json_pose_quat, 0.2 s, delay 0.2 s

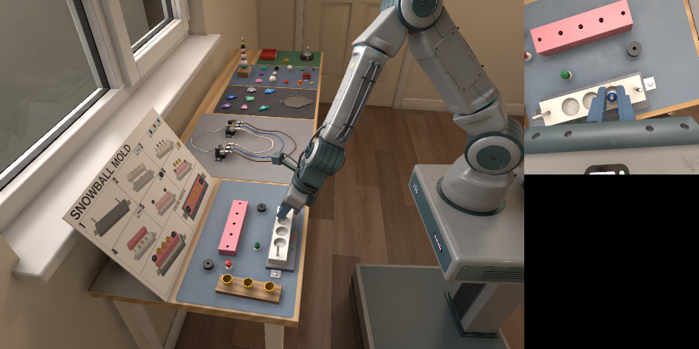R 557 68 68, 40 -12 -91, -30 -95 0, 14. Base. Camera 556 713 740, 6 -76 -64, -100 -6 -3
{"arm": {"position": [0.557, 0.068, 0.068], "rotation": [0.031, 0.966, -0.147, 0.212], "gripper": 0.014}, "base": [0.000, 0.000, 0.000]}

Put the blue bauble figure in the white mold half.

{"arm": {"position": [0.557, 0.067, 0.052], "rotation": [0.029, 0.966, -0.147, 0.209], "gripper": 0.012}}
